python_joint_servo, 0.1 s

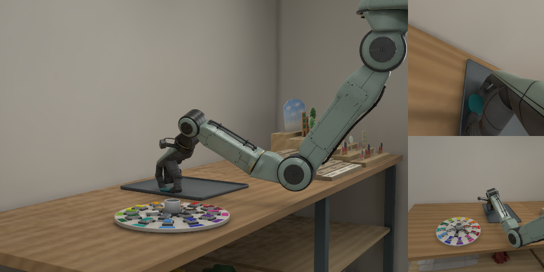R joints -16 28 91 -23 -89 34, 722 122 4, 0 0 -100, 92 -40 0, 25, tips 22 25 129, 22 87 130, 8 52 83, -13 48 74. Torso joints 544. Base. Camera -444 1566 364, 58 -81 -10, -82 -58 0
arm.servo_j([-0.287, 0.497, 1.585, -0.398, -1.558, 0.590])
arm.gripper.move(0.025)
arm.move_thumb(0.022, 0.025, 0.129)
arm.move_index(0.022, 0.087, 0.130)
arm.move_middle(0.008, 0.052, 0.083)
arm.move_ring(-0.013, 0.048, 0.074)
torso.move(0.544)
base.move(0.000, 0.000, 0.000)

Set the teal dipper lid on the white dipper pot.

arm.servo_j([-0.287, 0.503, 1.594, -0.398, -1.571, 0.585])
arm.gripper.move(0.010)
arm.move_thumb(0.023, 0.031, 0.127)
arm.move_index(0.023, 0.081, 0.128)
arm.move_middle(0.008, 0.052, 0.079)
arm.move_ring(-0.013, 0.049, 0.071)
base.move(0.000, 0.000, -0.001)
